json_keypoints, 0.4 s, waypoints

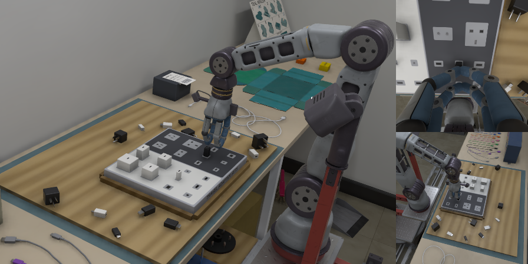R 635 -3 100, 1 0 -100, 6 -100 0, 0, tips 18 -7 146, 18 2 145, -18 5 146, -18 -5 146. Base. Camera 108 1214 789, 39 -81 -45, -87 -48 11
{"arm": {"points": [633.4, -2.6, 220.2, 634.0, 7.1, 100.1, 635.2, -12.9, 100.2], "thumb": [18.0, -6.9, 145.5], "index": [18.4, 2.4, 144.8], "middle": [-18.4, 4.5, 146.3], "ring": [-18.4, -4.8, 146.1]}, "base": [0.0, 0.0, 0.000]}

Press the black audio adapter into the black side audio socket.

{"arm": {"points": [683.2, -51.9, 226.0, 658.6, -57.4, 108.2, 669.5, -74.1, 108.4], "thumb": [18.0, -4.9, 144.5], "index": [18.4, 2.4, 143.4], "middle": [-18.4, 2.1, 143.3], "ring": [-18.4, -2.3, 143.2]}, "base": [0.0, -0.1, 0.000]}
